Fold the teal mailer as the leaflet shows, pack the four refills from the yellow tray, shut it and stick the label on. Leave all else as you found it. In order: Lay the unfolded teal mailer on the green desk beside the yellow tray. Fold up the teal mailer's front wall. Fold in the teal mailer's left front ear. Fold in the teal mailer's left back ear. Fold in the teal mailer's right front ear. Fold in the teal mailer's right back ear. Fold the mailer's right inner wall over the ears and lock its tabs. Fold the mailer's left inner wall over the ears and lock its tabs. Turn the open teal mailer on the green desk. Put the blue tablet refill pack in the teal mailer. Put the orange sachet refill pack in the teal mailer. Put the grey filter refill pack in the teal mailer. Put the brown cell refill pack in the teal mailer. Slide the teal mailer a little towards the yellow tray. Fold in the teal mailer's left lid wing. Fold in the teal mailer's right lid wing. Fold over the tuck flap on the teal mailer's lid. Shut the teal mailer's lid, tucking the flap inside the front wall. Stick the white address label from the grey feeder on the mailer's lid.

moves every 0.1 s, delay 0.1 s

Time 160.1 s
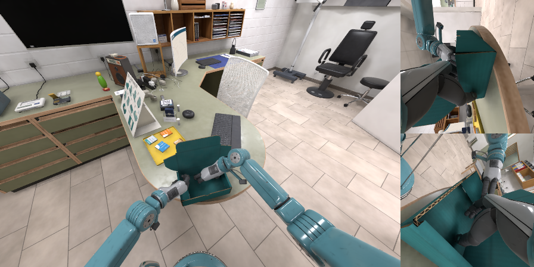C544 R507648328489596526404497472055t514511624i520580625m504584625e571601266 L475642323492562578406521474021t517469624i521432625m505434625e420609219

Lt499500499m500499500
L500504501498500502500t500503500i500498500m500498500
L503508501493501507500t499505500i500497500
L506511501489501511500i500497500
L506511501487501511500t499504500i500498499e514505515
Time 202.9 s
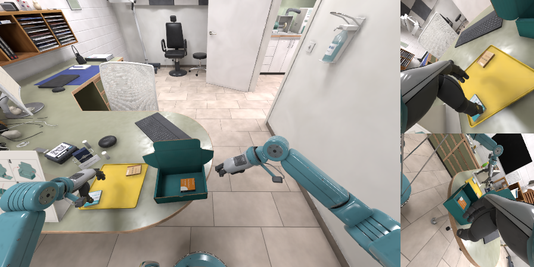C544 R527622320490597524401493488030t515524624i521569626m504569625e601590263 L391630307492600499517500402075t515498624i521408625m504408625e405603216

L476512501500494501500
L491505500500498500500
hold
hold
L500516499
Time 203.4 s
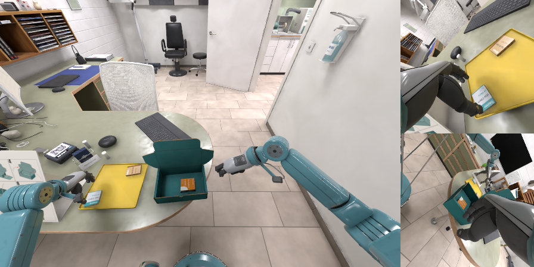C544 R527622320490597524401493488030t515524624i521569626m504569625e601589263 L382634308492600498526500403075t515498624i521408625m504408625e405603217

L499532498
L499531498500499500500
L499520500
L500511502
L499508503
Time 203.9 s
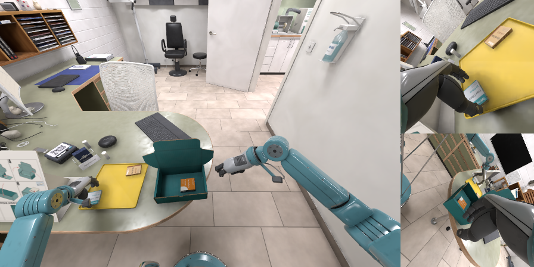C544 R527622320490597524401493488030t515524624i521569626m504569625e601589263 L382646307492600497527500404075t515498624i521408625m504408625e409604216

L499505504
L499503503
L500501502
hold
hold
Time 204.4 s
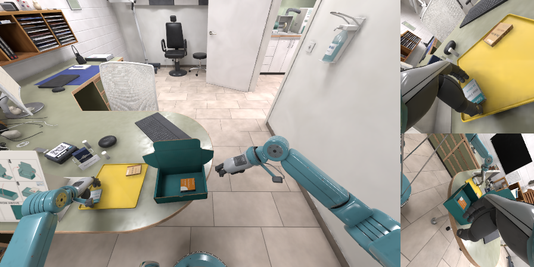C544 R527622320490597524401493488030t515524624i521569626m504569625e601589263 L382648309492600498527500404075t515498624i521408625m504408625e409604217

Lt500497500i500503500m500503500
Lt500494500i500505500m500505500
Li500506500
Lt500495500i500506500m500505500
Lt499495500i500506500m500505500
Lt499495500i500506500m500505500
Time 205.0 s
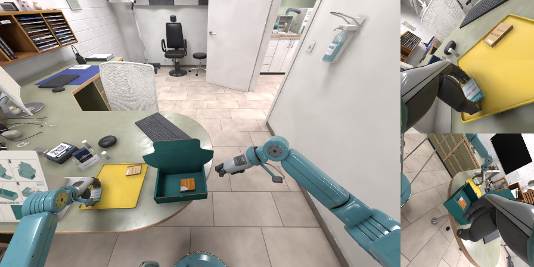C544 R527622320490597524401493488030t515524624i521569626m504569625e601589263 L382648309492600498527500404064t516493624i521414625m504414625e409604217

Lt500495500i500506500m500505500
Lt500501500i500505500m500505500
Lt500498500i500502500m500501500
Lt500490500i500506500m500502500
Lt501481498i500509499m500503499
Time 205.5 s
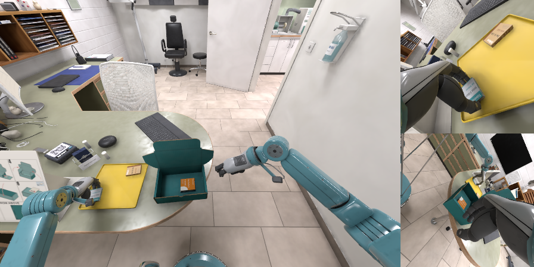C544 R527622320490597524401493488030t515524624i521569626m504569625e601589263 L382647309492600498527500404058t515491624i521418625m504418626e409604217

Lt501480498i499511499m500505499
Lt501480497i499513498m500507498
Li499514499m500508499
L499500500
L499495500
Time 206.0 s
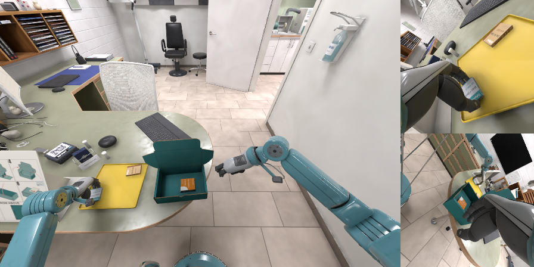C544 R527622320490597524401493488030t515524624i521569626m504569625e601589263 L382647309492600498527500404055t515488624i521418625m504418625e409604217

L500487500
L500472500
L500463500
L500473501
L500490501
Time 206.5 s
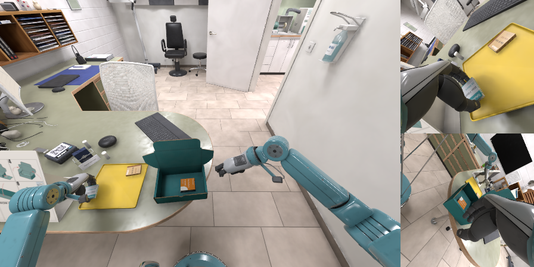C544 R527621320490597524401493488030t515524624i521569626m504569625e601589263 L382636309492600498527500404055t515488624i521419626m504418626e405603217

hold
hold
L516497498500513500500
L533494497500526500500
L541493496500531500500
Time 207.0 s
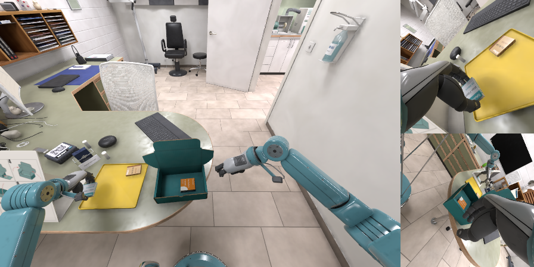C544 R527622320490597524401493488030t515524624i521569626m504569625e601589263 L386634308492600499515500401055t515488624i521419626m504418626e402601215

L541493497500532500500
L541493497500532500500
L541493497500532499500e486490503
L541493496500532499500
L541493497500532499500
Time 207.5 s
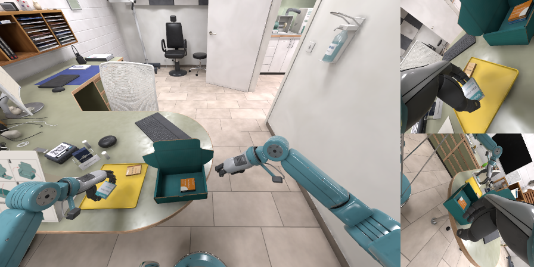C544 R527622320490597524401493488030t515524624i521569626m504569625e601589263 L407631307492600503459500409055t515488624i521419626m504418626e394596215

L541493497500532499500
L541493497500531499500
L542494497500531500500
L544494498500531500500e497501531
L547495500500528499500e505506534
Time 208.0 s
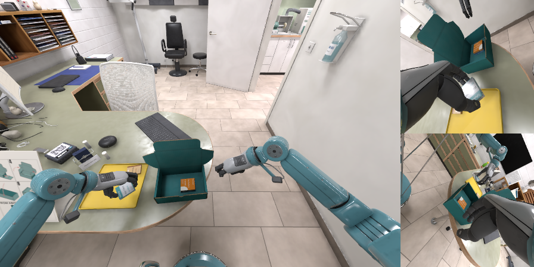C544 R527622320490597524401493488030t515524624i521569626m504569625e601590263 L429627305494600508416499446055t515488624i521419626m504418626e389593227

L551497502500524499500e513510536
L555499503499520499500e521512537
L557500505500517499500e528514538
L559501508500514499500e534514537
L559504511500511500500t500481497i500513498e539513535
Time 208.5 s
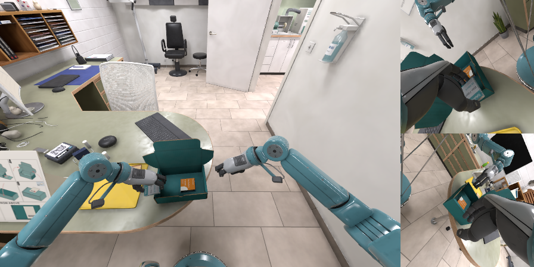C544 R527622320490597524401493488030t515524624i521569626m504569625e601589263 L457626307498600509402500482055t515488624i521419626m504418626e401599246

L555509515500506500500
L549516517
L538527519
L527534519
L513528513
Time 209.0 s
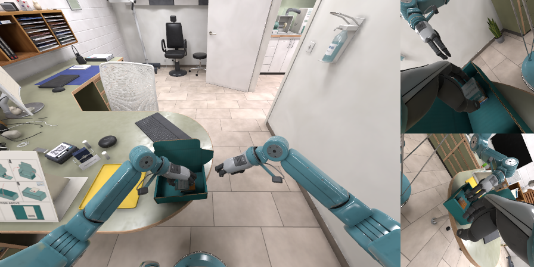C544 R527622320490597524401493488030t515524624i521569626m504569625e600590263 L483635316498600508401499490055t514489624i521419625m504419626e419603258

L504517505
L499509500
L499506499t501485499i500509499m500505499
Lt500495500i500503500m500502500
Lt500501500i500499500m500499500
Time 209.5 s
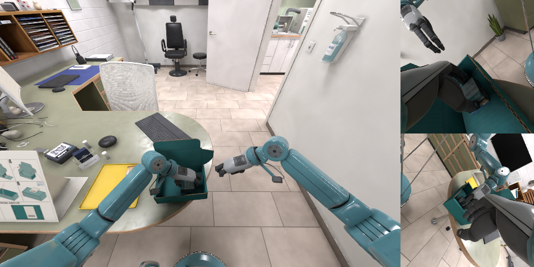C544 R527622320490597524401493488030t515524624i521569626m504569625e601590263 L485642318499600508401500489055t514489624i521419625m504418626e420604257

Lt500501500
Lt500501500i500498500m500498500
Lt500502500i500498500m500497500
Lt500503500i500496500m500496500
Li500497500m500497500
L500498500t501501500
L500488500
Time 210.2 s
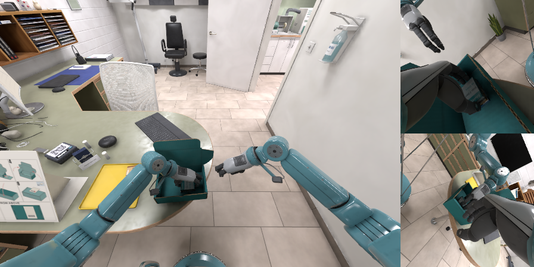C544 R527622320490597524401493488030t515524624i521569626m504569625e601590263 L485642318499600508401500489065t514493624i521414625m504414626e420604257

L499477499
L498472494t501499500
L494472487
L474478483e478498487
L452485481t500502500i500497500m501498500e464495477
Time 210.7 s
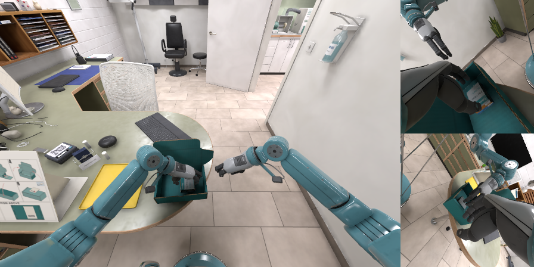C544 R527622320490597524401493488030t515524624i521569626m504569625e600589263 L482630314499600509401500489064t515493624i521414625m504413626e415602256

L439491483t500508500i500492500m501492500e456490472
L437494486t500511500i500489500m500489500e455485472
L436496491500499500500e458482473
L436498496e463481476
L438501503499498500500e471481483
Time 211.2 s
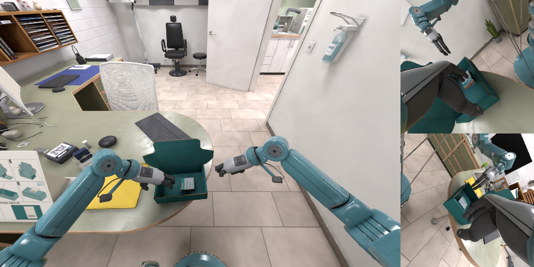C544 R527622320490597524401493488030t515524624i521569626m504569625e601590263 L451626307499600509401500488085t515503624i521403625m504403626e393595242

L442503512499498501500
L447505524500497501500
L453508534500496501500
L461511544500496501500
L469514551500497501500
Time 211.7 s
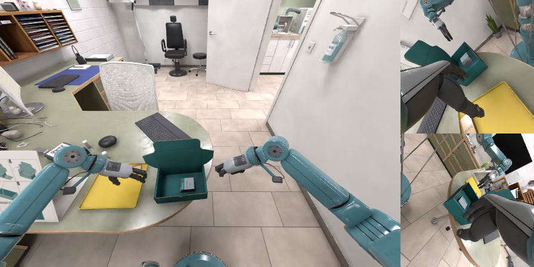C544 R527622320490597524401493488030t515524624i521569626m504569625e601590263 L423629318499600508401500483087t515504624i521403625m504402626e387588247

L476516556500498500500
L482517554500498501500
L491511535
L498504513
L501501501501500501500
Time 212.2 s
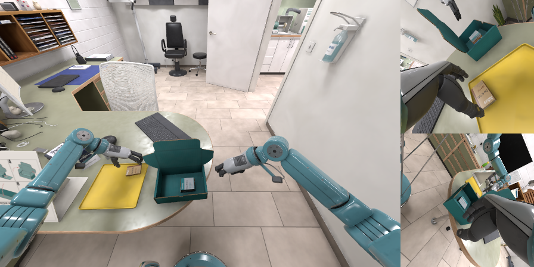C544 R527622320490597524401493488030t515524624i521569626m504569625e600589262 L412635341499600508402500480087t515504624i521403625m504402626e395585266

hold
L501503500t500499500i500501500m500501500
L501514499t500495501i500503501
L502525498t500499500i500501500
L502527498
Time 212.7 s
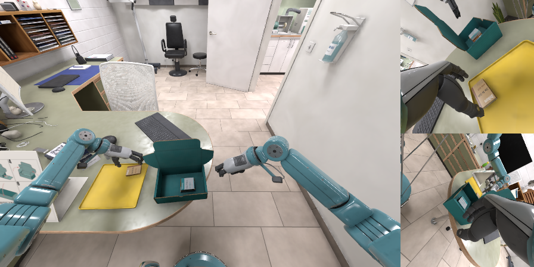C544 R527622320490597524401493488030t515524624i521569626m504569625e601590263 L413639341498600509402500480083t515502625i521404626m504403626e396587266

L501522499
L501515500
L500508500500499500500
L500503500
L500501500
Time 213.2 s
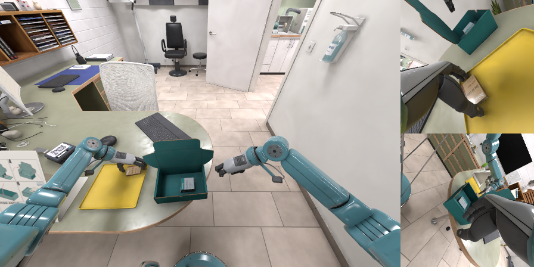C544 R527622320490597524401493488030t515524624i521569626m504569625e601589263 L413648340498600508402500479084t515503624i521404625m504403626e398588266

hold
Lt500494500i500505500m500504500
hold
Li500505500m500504500
Lt500495500i500505500m500504500
Lt500495500i500505500m500505500
Lt500495500i500505500
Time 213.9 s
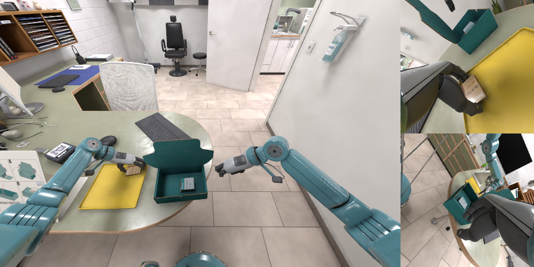C544 R527622320490597524401493488030t515524624i521569626m504569625e601589263 L413648340498600508402500479072t515496624i521410625m504408626e398588266

Lt500495500i500505500m500505500
Lt500501500i500501500m500505500
Lt500494500i500504500m500502499
Lt500486500i500509500m500503499
Lt501478499i500513500m500504499
Lt501480499m500506500
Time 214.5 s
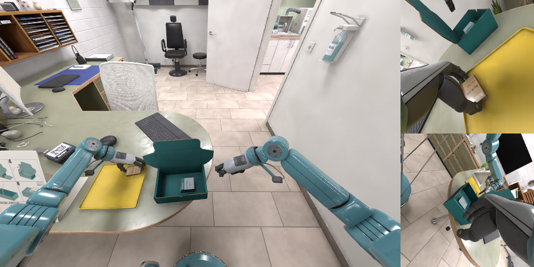C544 R527622320490597524401493488030t515524624i521569626m504569625e601589263 L413648340498600508402500479066t515493624i521412625m504412625e398588266

Lt501480498i499514499m500507499
Lt501481498
L500498500
L500492500i500513500
L500480500
L500465500
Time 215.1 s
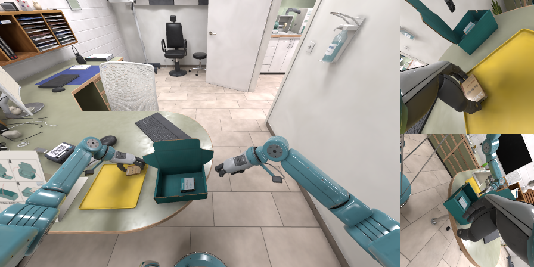C544 R527622320490597524401493488030t515524624i521569626m504569625e601590263 L414645340498600508402500479064t515492624i521413625m504412625e397588265

L499466500
L500481500
hold
hold
hold
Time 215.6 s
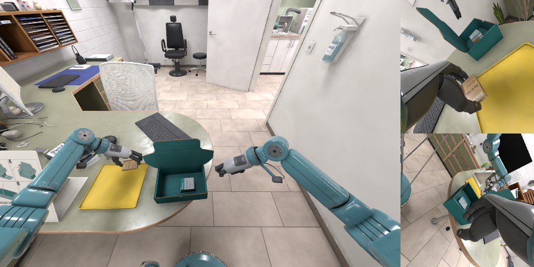C544 R527622320490597524401493488030t515524624i521569626m504569625e601590263 L413635340498600508402500479064t515492624i521413625m504412625e394586265

L513495480500502500500
L526489460500503500500
L531487449500503500500
L532487450500503500500
L533488453500503499500
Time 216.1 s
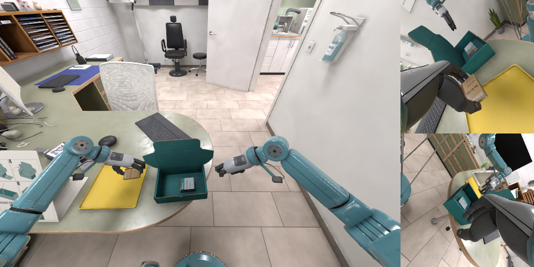C544 R527622320490597524401493488030t515524624i521569626m504569625e601590263 L425630322498600509401499483064t515492624i521413625m504412625e389589248

L535489457499504499500e498506472
L540491466e506509484
L546494477499502500500
L551497488500502500500
L555499498
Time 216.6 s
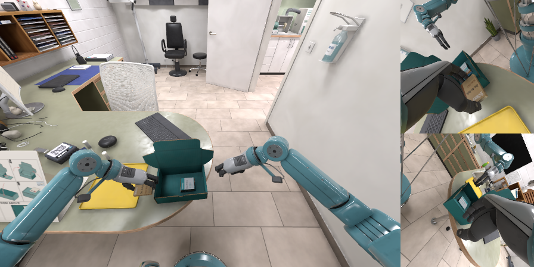C544 R527622320490597524401493488030t515524624i521569626m504569625e601590263 L448626307498600509401499488064t515492624i521413625m504412625e392594242

L557501506500501499500
L557503511e540517527
L553508516e542515526
L548513520
L540521523
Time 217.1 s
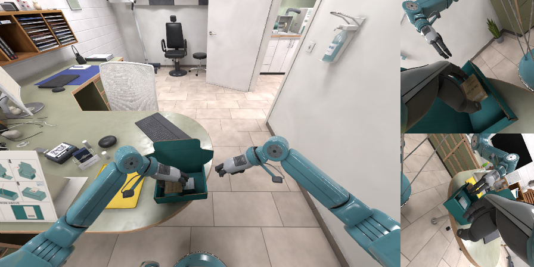C544 R527622320490597524401493488030t515524624i521569626m504569625e601589263 L476629313498600508401499489064t515492624i521413625m504412625e412602255

L531526523
L517523515
L505515505
L499509501
L499506500t501485499i500510500m500505500
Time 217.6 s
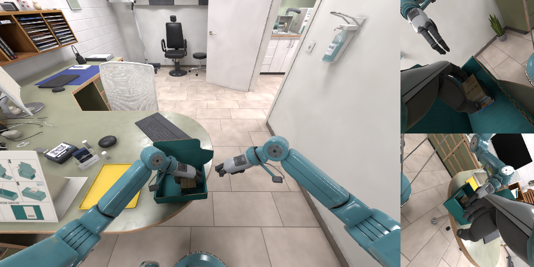C544 R527621320490597524401493488030t515524624i521569626m504569625e601589263 L485639319499600509401500489064t515492624i521413625m504412625e420603259

Lt500495500i500503500m500502500
Lt500501500i500499500m500499500
L499500500t500501500i500499500m500499500
Lt500501500i500498500m500498500
Lt500502500i500498500m500498500
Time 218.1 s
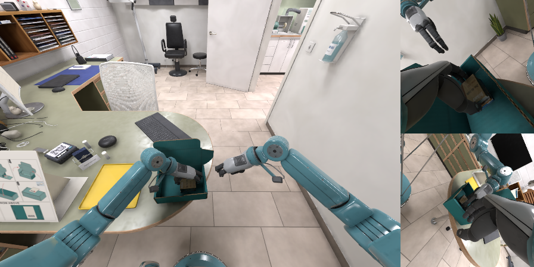C544 R527622320490597524401493488030t515524624i521569626m504569625e601589263 L485639319499600509401500489069t515494624i521411625m504410625e420603259

Lt500503500i500497500m500497500
hold
L500498500t500502500i500499500m500499500
L500488500
R498500500 L500478499t500501500
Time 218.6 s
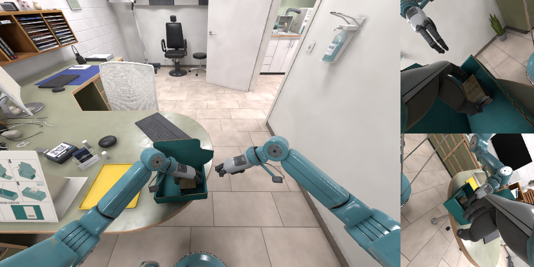C544 R527622320490597524401493488030t515524624i521569626m504569625e601589263 L485637319499600509401500489074t515497624i521408625m504408625e420603259

R486502497500500498500 L499477493
R471505495500500496500 L494481487
R458510494501501495500 L473486482500497497500
R454516495501501496500t500502500i500498500m500498500 L451488480501493494500t500497500i500503500m500503500e461499462
R461521498t500505499i500497499 L442490480501492492500t500492500i500508500m500509500
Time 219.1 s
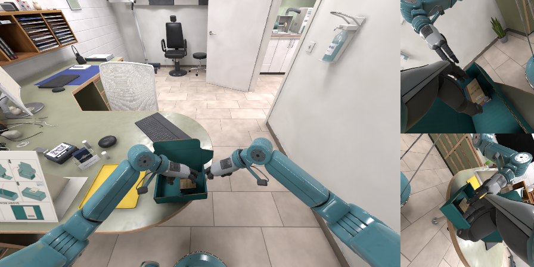C544 R512626318496597524401499489029t515524624i521569626m504569625e589594267 L474628312503599510401504484074t515497624i521409625m504408625e410602252

R473525502500500499500t500502500i500497500 L445491483501491491500t500488500i500512500m500512500
R487528505t500503500i500498500 L451494488498485487500t500489500i500512500m500512500
R495528506t501507498i500495499m501498499 L456496492496480483500t500489500i500512500m500512500e482493451
R499522505t500504500i500496500m500495500 L460498496495477480500t500491500i500505500m500505500e494497452
R500514503t500503500i500496500m500495500 L463500498495476480500t500498500i500505500m500505500e502500457
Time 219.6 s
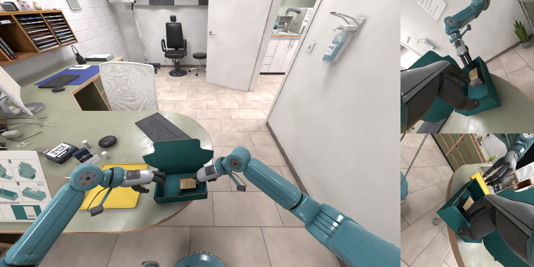C544 R504639321497597524401500489018t516531623i521563625m504566625e582597267 L450624307526596511414528456042t515482625i521426625m504425625e396598227

R501507501i500497500 L466501499494476479500t500497500
Rt500502500i500496500m500495500 L468501499494476479500t500499500i500503500m500501500
R500500500t500503500i500496500m500495500 L470501501493477480500t501492499i500506499m500503500
Rt500503500i500496500m500495500 L474502503491478480500t500498500i500501500m500501500
Rt500503500i500501500m500495500 L478503507487480479500i500499500
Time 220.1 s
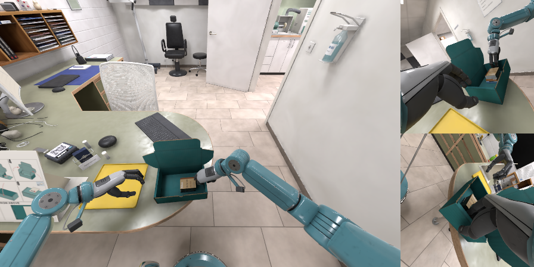C544 R504641321497597524401500489010t516534624i521559625m504559625e581597267 L435624307554582517455545423032t516476624i521431625m504428625e402600211

Rt499503500m500495500 L482503510484482479500
R497500502500499500500t499504500m500499500 L485503512483483479500t500502500
R493500503500498500500t500505499i500495499m500498499 L488503512483483479500
R489500504500497500500t501512495i500490497m501496497 L488504513483483479500
R486500505500497500500t502517493i499487495m501493496 L489504512484485480500
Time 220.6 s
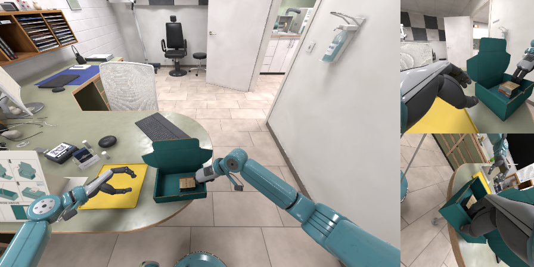C544 R502641322497597524401500486006t515536624i521557625m504557626e579597269 L428625313578561516499527404036t515479624i521428625m504428625e404602213

R485500506500497500500i499490497 L493502508490491488500
R486500505500496500500 L497501503497496496500
R490500504
R494500502500498500500i500490496 L500500499500500500500
R497500501
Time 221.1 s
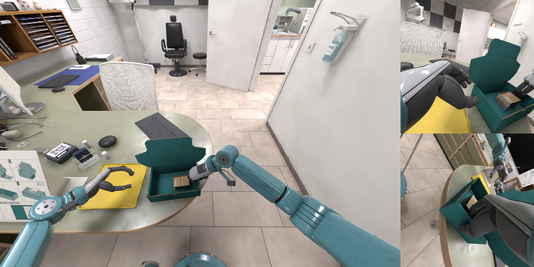C544 R496641324495597524402500481004t516537623i521556625m504556625e573596273 L426625315583553518510518402036t515479624i521428625m504428625e405602213

hold
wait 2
R500501500t502522491i498487494m500492497
R500504500t502524490i498485494
R500507500
R500509500t503525490m500492496
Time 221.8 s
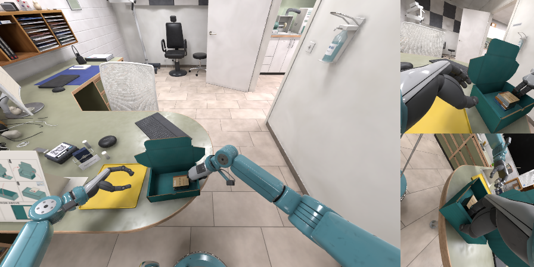C544 R495642324495597524402500481003t515536624i520555625m504555625e573596273 L426625315583553518510518402036t515479624i521428625m504428625e405602214

R500512500
R501514500 L500501501
R501515501
R501515501
hold
hold
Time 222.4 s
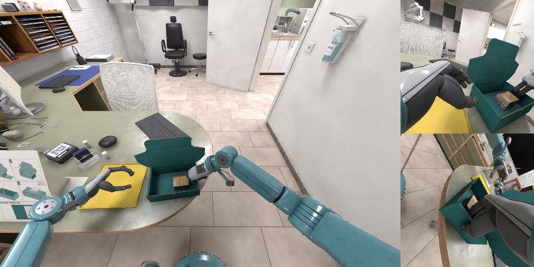C544 R495642325494597524402499481003t515536624i520554624m504554624e572596273 L426625315583553518510518402036t515479624i521428625m504428625e405602214

R501516500 L495502522496499496500
R501517500 L491503542492498492500
R501518501499500499500 L490504553491498490500
R501518501 L491504551491498490500
L497504547494498490500
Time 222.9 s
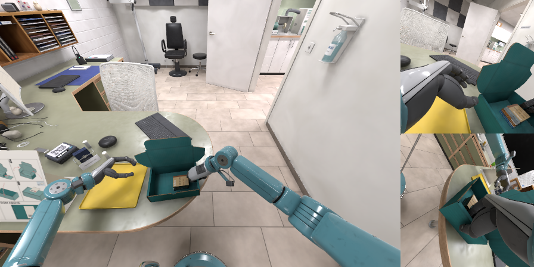C544 R495642325494597525402499481003t515536624i520554624m504554624e572596273 L423626333589543514513505401036t515479624i521428625m504428625e402602235

L503504542497499491500
R501518500 L516503533499500494500
L524502522500499497500
L521502501
L513502482
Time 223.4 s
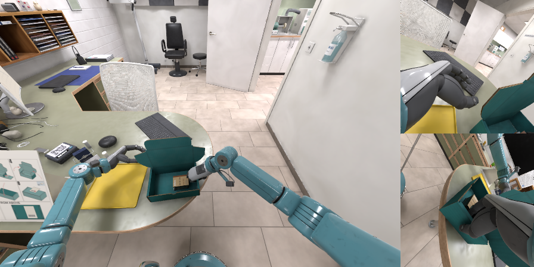C544 R495643325494597525402499481003t515536624i520554624m504554623e572596273 L430626346593534514515502401036t515479624i521428625m504428625e407603247

L507502477
R501518500 L508501480
L512499485
L516497488
L518494493
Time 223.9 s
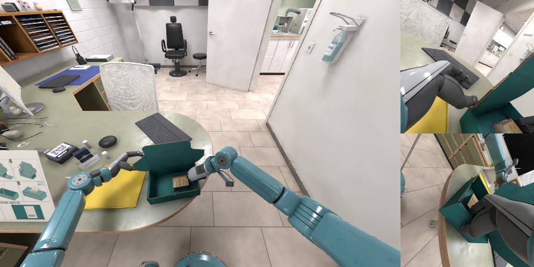C544 R494643325494597525402499481003t514536624i520554624m504555624e572596273 L436626336593534515515502401034t515477624i521428625m504428625e409605235

R503518500 L519492497t500503501
L518490502t501504501
R504519500 L517491504
L517494505t501504500
L517497504t501498500i500503500m500503500
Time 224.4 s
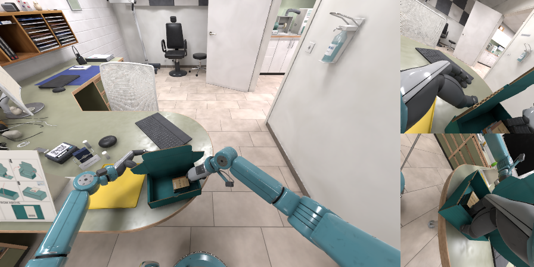C544 R494643325493597525402499480003t513536624i520554624m503555624e572597273 L445621336593534514515502401035t515478625i521428625m504428625e410606234

L511499503t500494500i500505500m500505500
R505519500 Lt500495500
Lt500495500i500505500m500505500
Lt500496500i500505500m500505500
R505520500 Lt500496500i500505500m500505500
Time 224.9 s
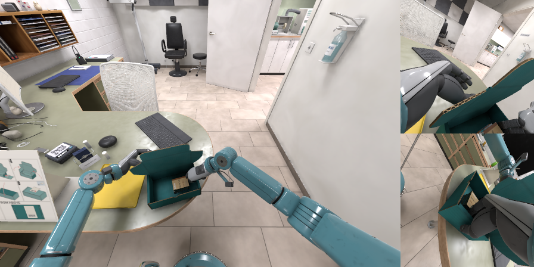C544 R494643325493596525402499480003t513536624i520553624m503555624e572597273 L448620336593534514515502401021t515470624i521435625m504435625e411606234

Lt500496500i500505500m500505500
Lt500496500i500505500m500505500
Lt500496500i500505500m500505500
Lt500496500i500505500m500505500
Lt500496500i500505500m500505500
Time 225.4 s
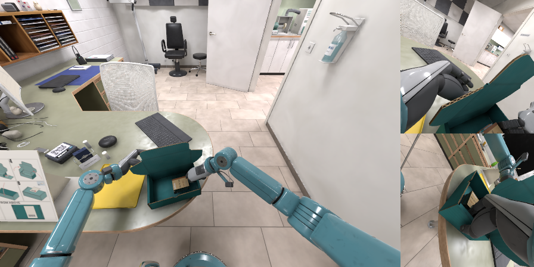C544 R494644325493596526402499480003t513536624i520553624m503555624e572597273 L448620336593534514515502401007t515464624i521442626m504442625e411606234

R505520500 Lt500496500i500506500m500505500
Lt500496500i500506500m500505500
Lt500495500m500504500
Lt500497499i499503499m500502499
Lt501488496i499509496m501505498
